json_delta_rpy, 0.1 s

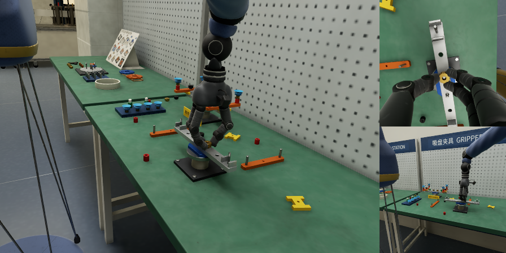R 570 -437 105, 0 -1 -100, -98 19 0, 10, tips 0 -17 176, 15 17 177, -15 13 176. Base. Camera 152 -1046 446, 46 80 -38, 88 -48 6

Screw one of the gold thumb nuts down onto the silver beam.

{"arm": {"rotation": {"roll": 0.1, "pitch": -0.2, "yaw": -10.3}, "grip": 0.00}}
